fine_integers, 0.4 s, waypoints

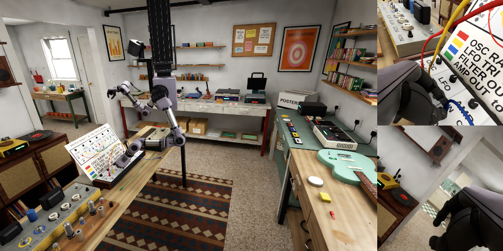R 562 -394 1258, 44 -21 -87, 83 -27 49, 7, tips 15 31 124, 22 62 125, 5 44 74, -11 40 66, -27 38 60. L 382 297 899, 37 -53 -76, -63 -75 21, 0, tips 11 -38 124, 21 -53 126, 5 -45 63, -12 -43 56, -28 -40 51. Base. Camera -25 1498 1678, -10 -92 -38, -99 12 -3
56196,-39400,125803,21737,15588,3416,666,1516,3119,12420,2179,6210,12547,500,4359,7426,-1127,3974,6609,-2710,3792,5974,38249,29699,89904,24883,-8047,7592,0,1069,-3806,12401,2088,-5254,12551,500,-4496,6279,-1177,-4285,5569,-2776,-4023,5066,0,0,0

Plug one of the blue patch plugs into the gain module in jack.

56274,-39387,125832,21744,15565,3459,732,1508,3102,12422,2177,6232,12529,500,4394,7401,-1152,3960,6621,-2741,3785,5982,38051,29722,88704,24925,-8238,7614,0,1779,-6057,11529,1893,-3008,11377,500,-4453,6285,-1159,-4247,5597,-2738,-3974,5231,-47,24,5
